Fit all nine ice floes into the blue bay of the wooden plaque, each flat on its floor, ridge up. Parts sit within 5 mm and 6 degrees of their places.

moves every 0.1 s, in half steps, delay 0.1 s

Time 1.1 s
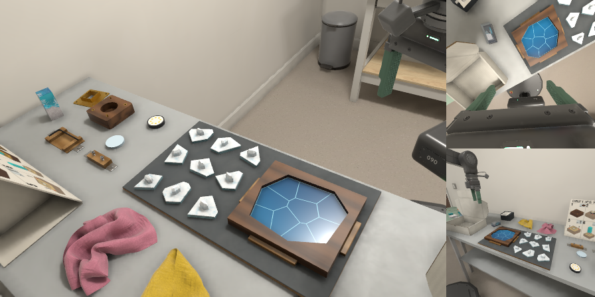C542 R560575347500600500453500588110e637486389

hold
B502495500
B508484500
R497500504 B515469500
B519459500
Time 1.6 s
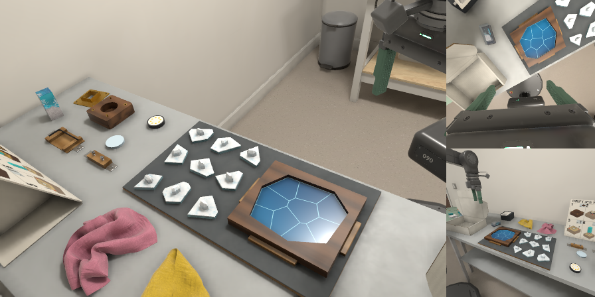C542 R559575348500600500453500588110e634486391

B520455501
B519460501
B514471500
B506487500
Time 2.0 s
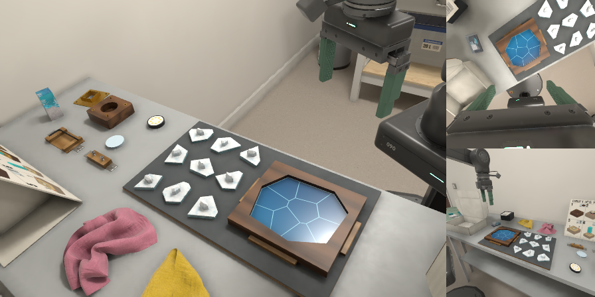C542 R542575361500600500453500588110e618486403

hold
hold
hold
hold
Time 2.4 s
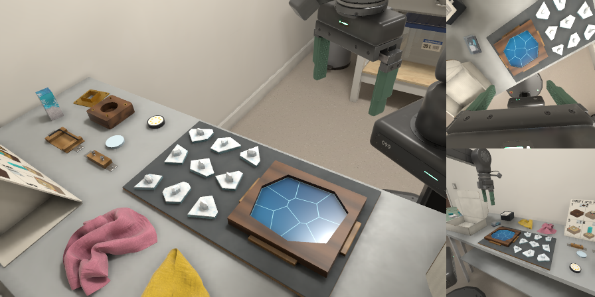C542 R540575363500600500453500588110e616486405

hold
hold
hold
R495500507500498500460
R485500515500498500460
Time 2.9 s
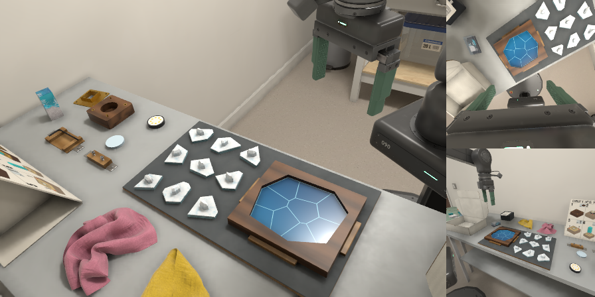C542 R539575363500600500453500588110e616486405

R470500531500496500460
R457500545500492500500
R440500560500488500460
R427506569500488500460
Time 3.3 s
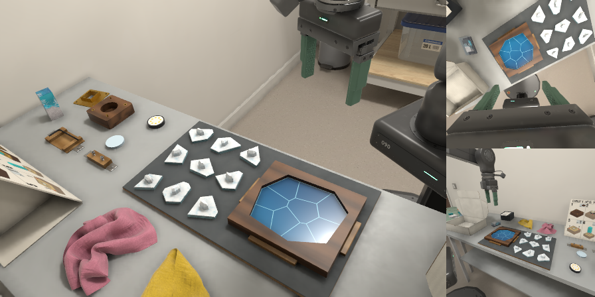C542 R533575369500600500450500587081e613487404

R420526576500486500470
R417548580502486502500
R415572581502486502500
R417590582502486502500
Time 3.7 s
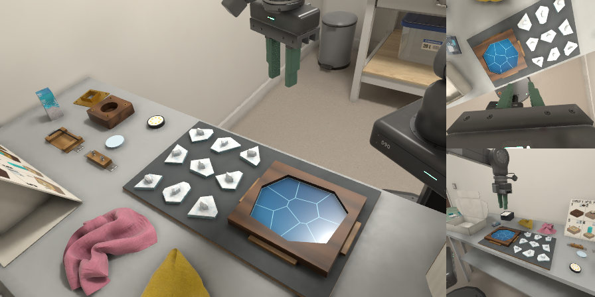C542 R518579383501600499442501582032e600489401

R417602582502486502500
R419606580500486502500
R427604571500486500500
R437600561502488500500
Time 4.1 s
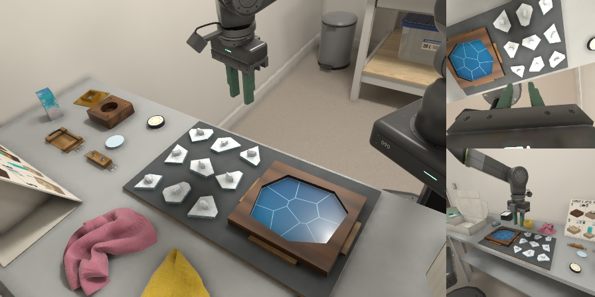C542 R500599401500600500434501575032e577496401

R452590546502492502500
R468578530502494502500
R485562515
R495548505
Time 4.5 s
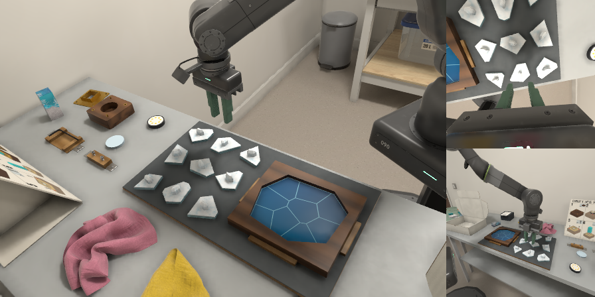C542 R486622414501600500428501569032e558506404

R500534500500500502500
R502522498
R502510498
R502504498
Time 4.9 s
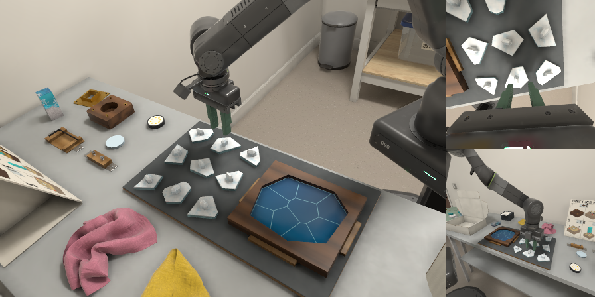C542 R485631414500600500428500569032e554510404

hold
hold
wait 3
R504496499
hold
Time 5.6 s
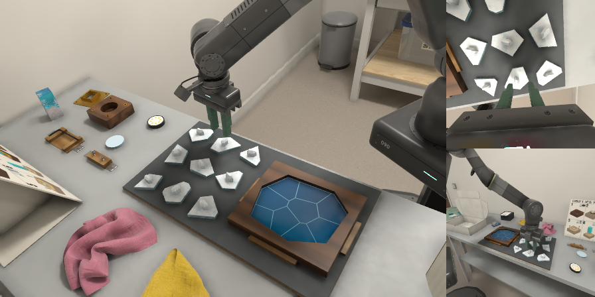C542 R485631414500600500428500569032e553510404

R504498499
hold
hold
R505498497
R505500493
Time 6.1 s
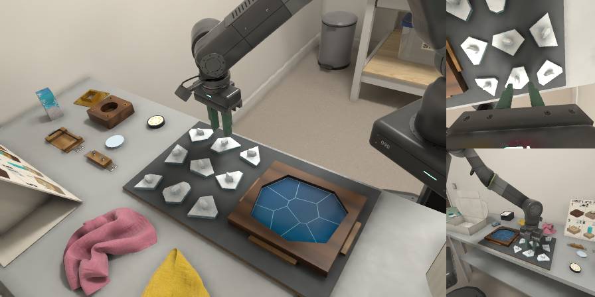C542 R486631414500600500428500569032e554510404

R506506491
R506510491
R505516493
R505520497
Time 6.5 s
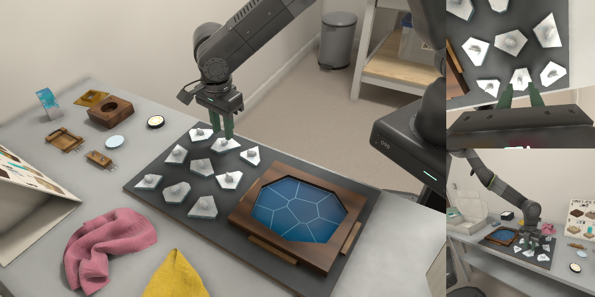C542 R487633412500600500428500569032e553510403

R502524498
R502522498
R502516498
R502510498500498500468
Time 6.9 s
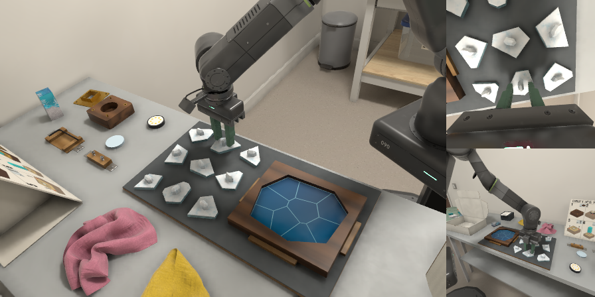C542 R487638412500600500428500569032e551513402

hold
hold
hold
hold
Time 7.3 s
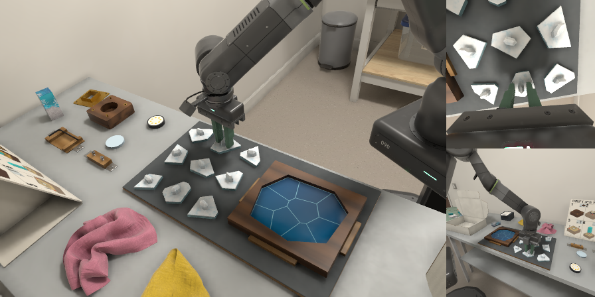C542 R487639412500600500427500568014e550513402

hold
R502496500
R502488500
R502476500
R504458499
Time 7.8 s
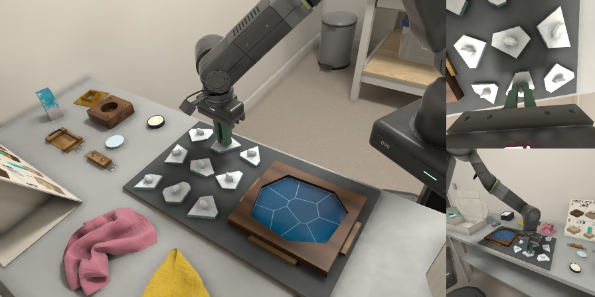C542 R487638412500600500427500568011e550513402

R509446494502496500500
R521450478502484500500
R536466460500472500500
R556482444500456500500
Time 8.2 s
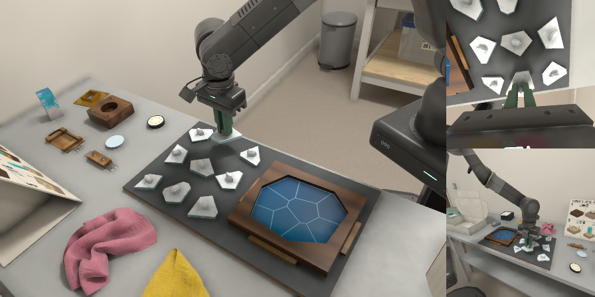C542 R489629410500600500423500564011e557508402

R571494426500444500500
R579498416500436500500
R582498414498434500500
R584498414498432498500
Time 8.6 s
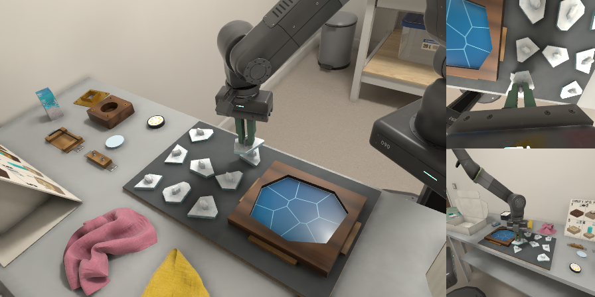C542 R503627395500600501404499530011e568502395

R584498412500432498500
R584500412500434500500
R584500414498434500500
R581502416498434500500
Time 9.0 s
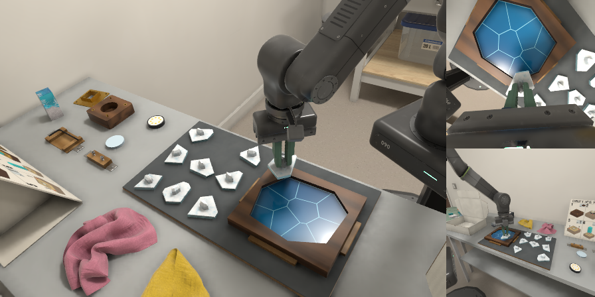C542 R521627376500600501402500479011e579497387

R574504421498440500500
R559512436498452498500
R543520455500464498500
R523522474500480500500
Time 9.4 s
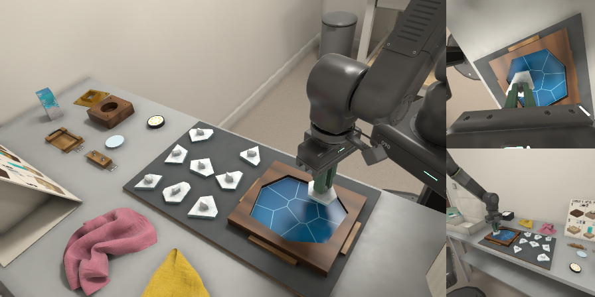C542 R535628360500600500419500441011e588496381

R510518490498492500500
R504512499
hold
hold
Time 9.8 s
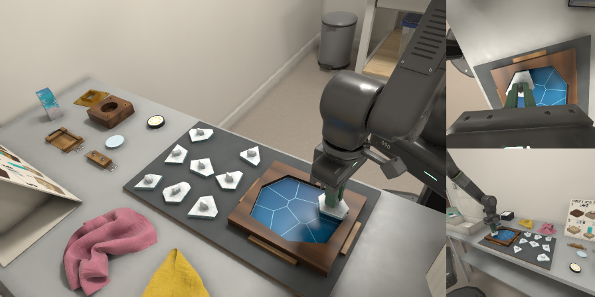C542 R540632355500600500428500431011e587497377

R500500502
hold
hold
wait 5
R499500504500498500500
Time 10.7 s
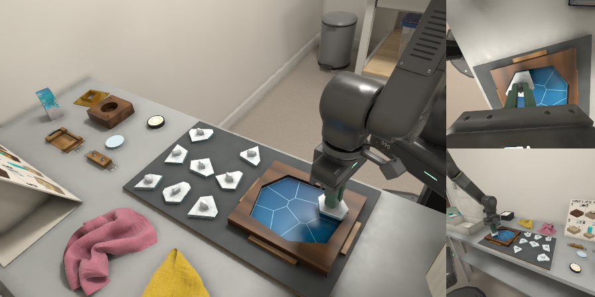C542 R540633355500600500428500431011e587497377

R497500504500496500500
R497504504
R500510502
R502512500
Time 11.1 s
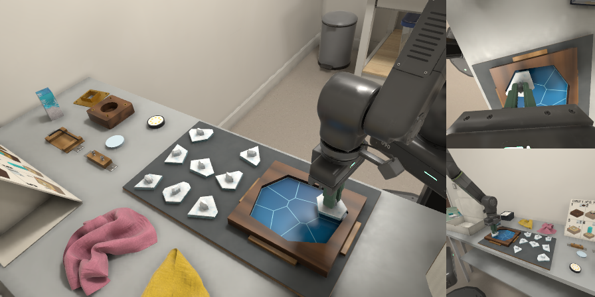C542 R539633356500600500429500430011e586497377

R504510501
R506506501
R506504501500500500514
hold
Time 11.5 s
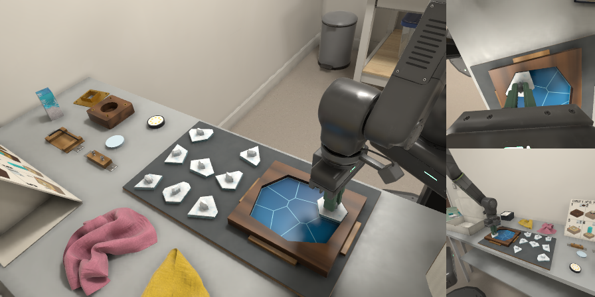C542 R540636356500600500429500430011e585498376

R500500502
hold
hold
hold
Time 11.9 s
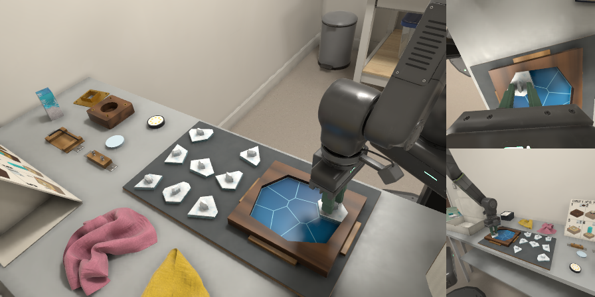C542 R540636356500600500429500430025e584499375

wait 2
R502494500
R502486500
R497474504
R491468506500500500507
R472474517500502500500
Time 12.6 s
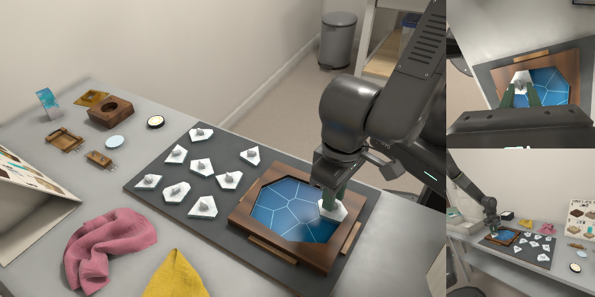C542 R540633356500600500429500430025e586497377

R450484529500506500500
R421492542500508500500
R403498550500510500500
R393500557500510500500
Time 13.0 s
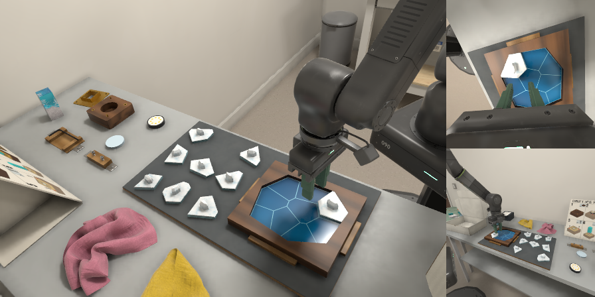C542 R529629362500600500426500432032e582498381

R391500558502510502500
R391500556502510502500
R398502554500510502500
R416506545500510502500
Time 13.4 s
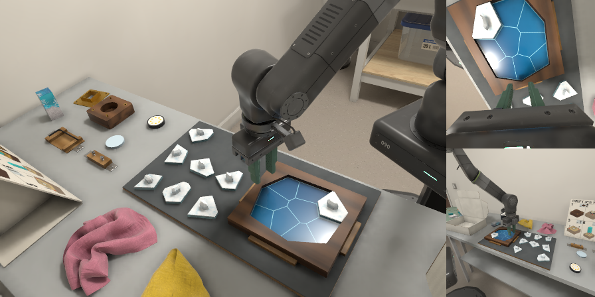C542 R508629373500600500422500438032e568504385

R438510535
R464512519502504500500
R484512509
hold
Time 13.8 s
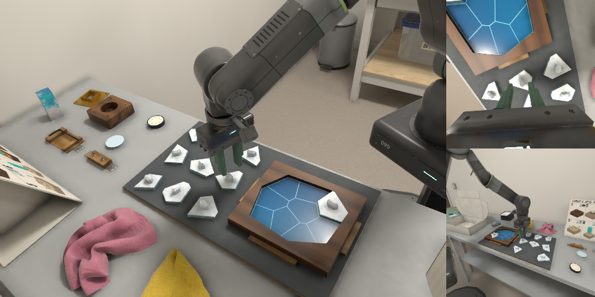C542 R490632382501600500418501443032e558510388

R502502500
R502500498
hold
hold
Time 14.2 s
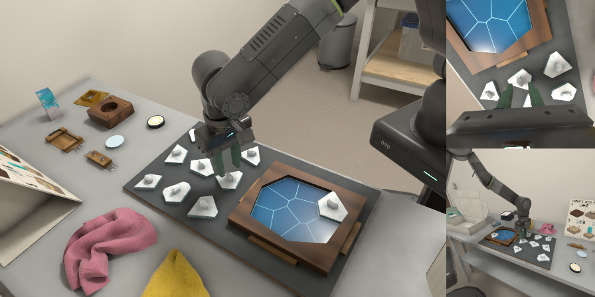C542 R489633382500600500418500443032e557511388

hold
R502508498
R502516498
R502522498
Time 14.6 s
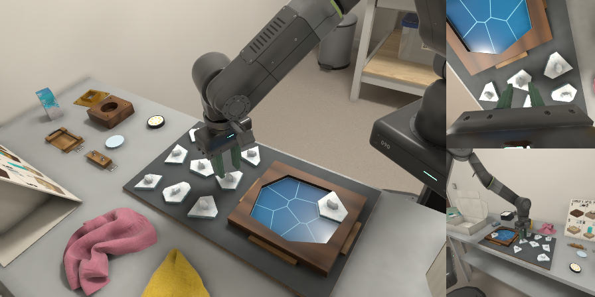C542 R489634382500600500418501443032e556511387

R502522498
R502518500
R502512500500500500468
hold
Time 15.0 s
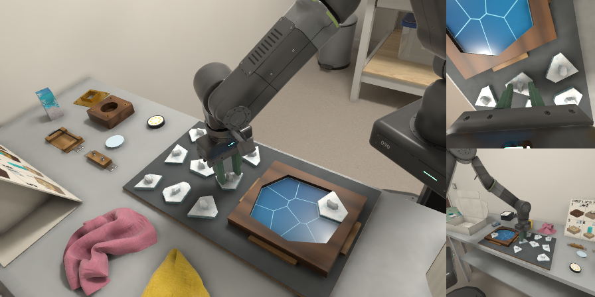C542 R489639382500600500418501443032e554513386

R502500500
hold
hold
hold
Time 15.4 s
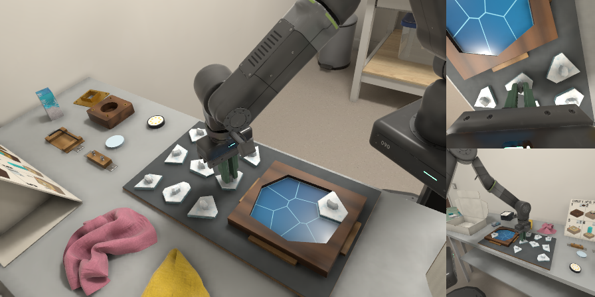C542 R489639382500600500418501443011e553514386

R502496500
R502488500
R502478500
R502460498
R505448497500504500500
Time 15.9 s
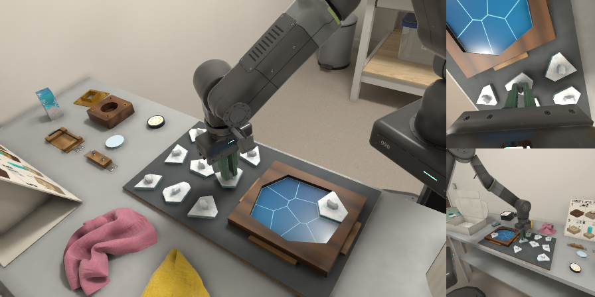C542 R489636382500600500418501443011e555512387

R512450490500518500500
R521464484500534500500
R534482474500552500500
R543494466500568500500
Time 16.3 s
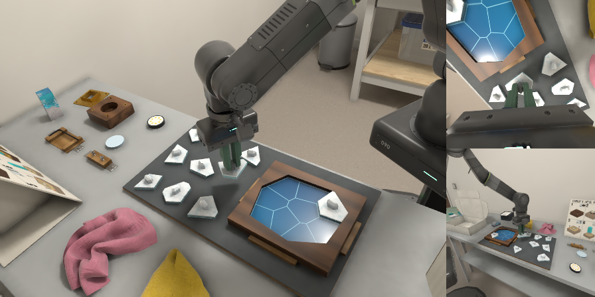C542 R493627379500600500409500459011e561507387

R551498459500578500500
R553498457500584500500
R553498457500586500500
R551500459500586500500
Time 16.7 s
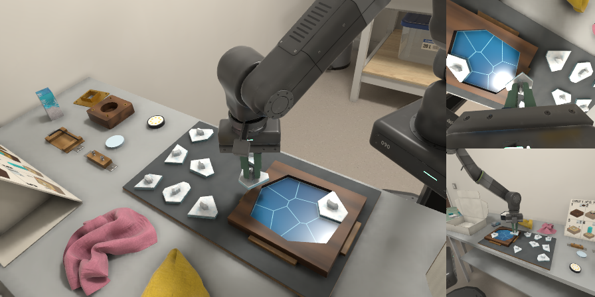C542 R502627371500600501400500510011e568504384

R551498459498586500500
R553498459498586500500
R553498457500584500500
R551498457500584500500
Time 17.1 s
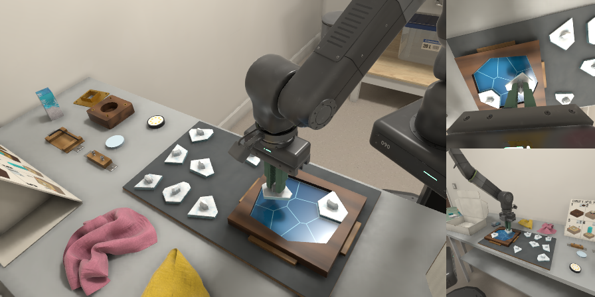C542 R514626361500600500432500574011e574501381

R551500457500586500500
R553500459500586500500
R550502461498582500500
R546506464498576500500
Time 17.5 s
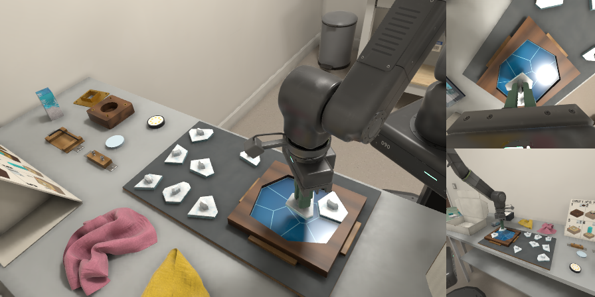C542 R524627352500600501482499598011e581499377

R536514470500560500500
R527520479500542500500
R514520490500524500500
R507516497498510500500
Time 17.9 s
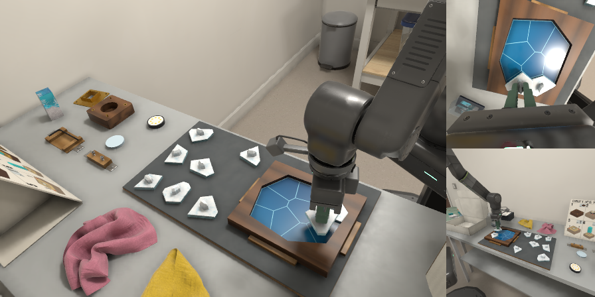C542 R532630345500600501529499596011e584500373

R502510500
R502504502
hold
hold
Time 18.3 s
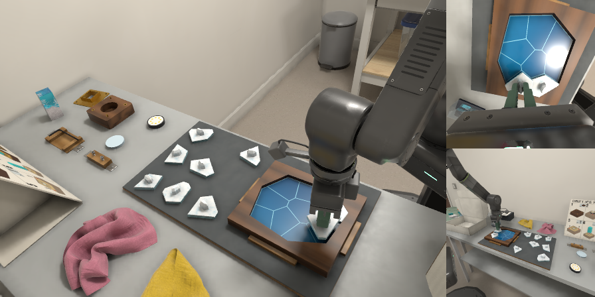C542 R533632345500600500532500595011e583501372

hold
R500500500500502500500
R500502500
R500506500500502500500
R500508500
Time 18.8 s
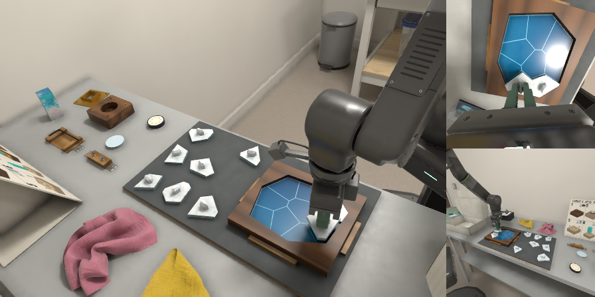C542 R533633345500600500532500595011e582501371

R502510500
R502510500
R504508501
R504504501500500500514
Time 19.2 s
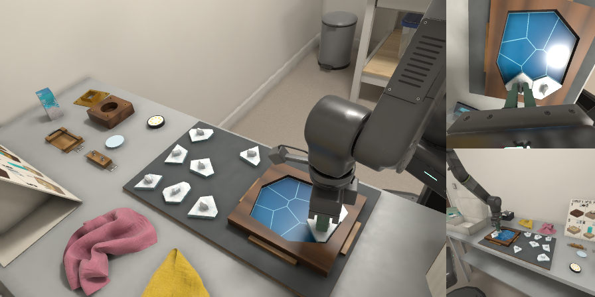C542 R533635345500600500533500594011e581502370

R504502501
hold
hold
hold
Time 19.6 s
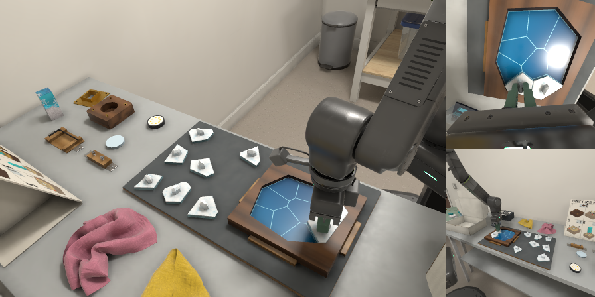C542 R533636344500600500533500594014e581502370

hold
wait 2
R500492502
R500486502
R501476504
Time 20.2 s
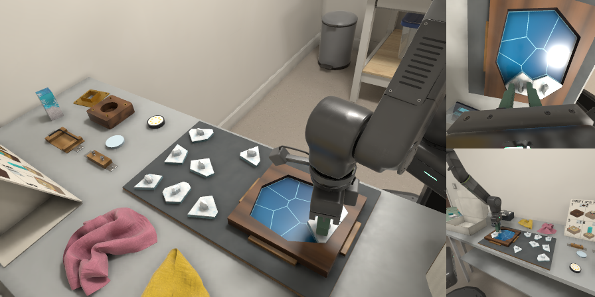C542 R533636344501600500533500594025e581502370

R498470508500498502507
R489472524
R477482544500498500500
R464490568500496500500
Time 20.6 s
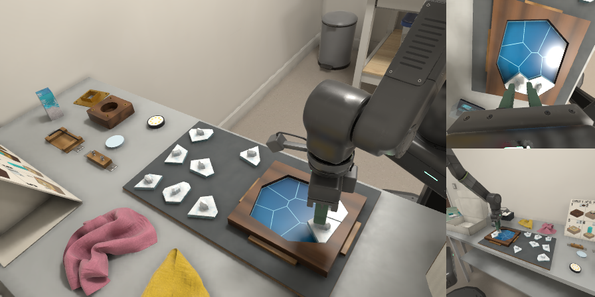C542 R531630348500600500532500595025e584500374

R454496589500496500500
R448498600500496500500
R445500604502494500500
R445500605502494500500
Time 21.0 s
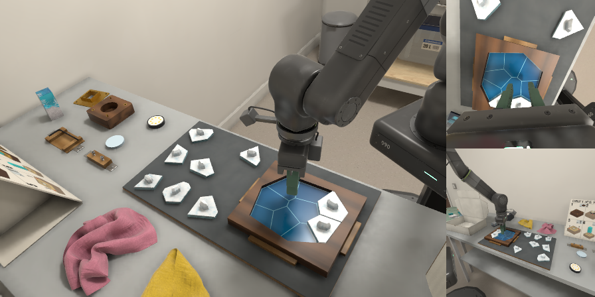C542 R521629367500600499529500596032e578499382

R445500605502494500500
R448500602500494500500
R451502594
R461508576502496502500
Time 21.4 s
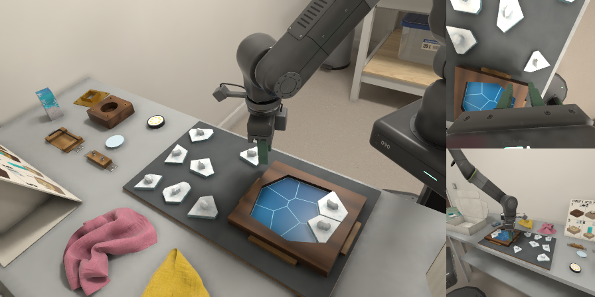C542 R510629387501600499525500597032e570501392

R473512554
R486512528502498500500
R494510511
hold
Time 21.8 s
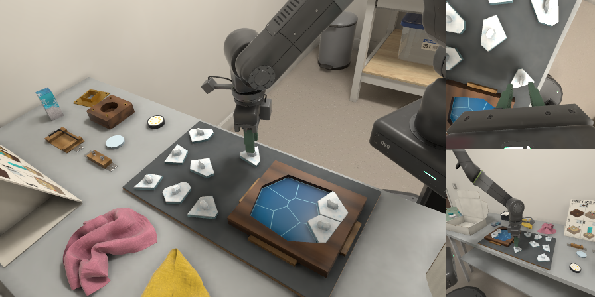C542 R503632400500600500523500597032e564503397

R502502500
hold
hold
R502498500
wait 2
R502506500
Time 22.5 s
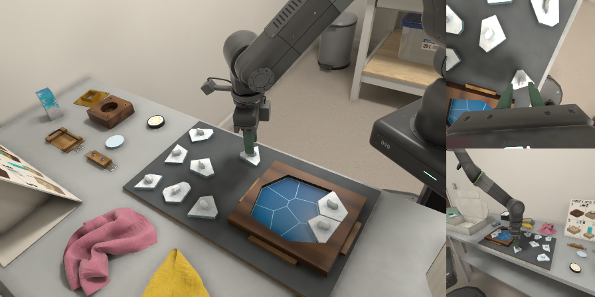C542 R503633400500600500523500597032e563504397

R502516500
R502522500
R502522500
R502516498
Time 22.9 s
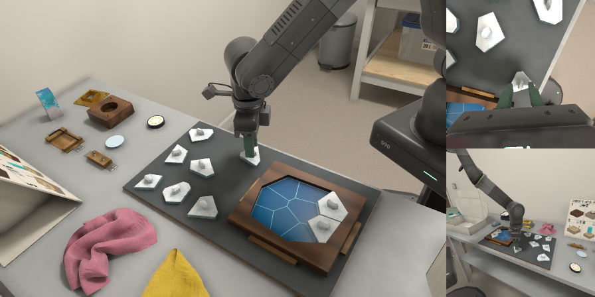C542 R503637400500600500523500597032e561505396

R502510498500500500468
R502504500
hold
hold
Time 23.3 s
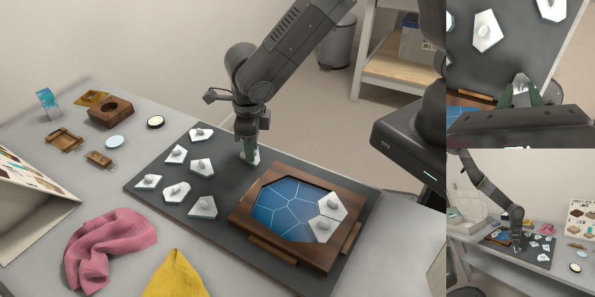C542 R503639400500600500523500597032e559507396

hold
hold
hold
R502488500
